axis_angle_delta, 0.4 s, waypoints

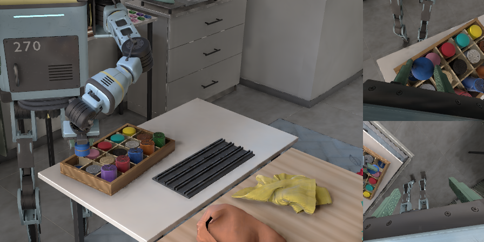R 385 -197 370, 0 0 -100, 0 -100 0, 110. L 425 103 111, -58 4 -82, 6 100 0, 49. Base. Camera 2035 0 1025, -86 24 -46, 25 97 3

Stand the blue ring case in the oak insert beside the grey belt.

right position: 0.0 0.0 0.1; rotation: 0.74 -0.67 0.08 0.1
left position: 1.1 -1.8 -1.4; rotation: -0.19 -0.98 -0.03 0.4; gripper: 4.6
base: 0.0 0.0 0.0
